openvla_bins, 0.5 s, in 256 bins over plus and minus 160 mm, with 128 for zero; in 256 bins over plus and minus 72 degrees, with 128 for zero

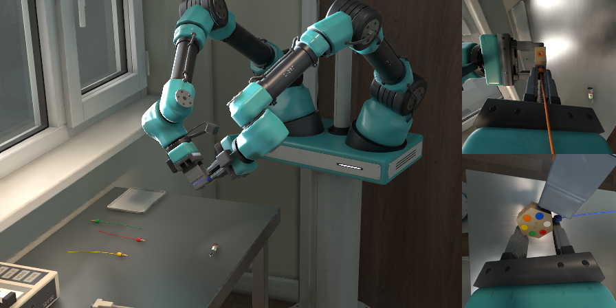R -72 70 1926, 55 83 -8, -18 2 -98, 44. L -34 42 1885, -61 48 63, 43 87 -24, 8. Camera 1611, -2 -94 -34

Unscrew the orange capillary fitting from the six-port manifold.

128 128 128 128 128 128 94 135 136 130 192 79 63 1
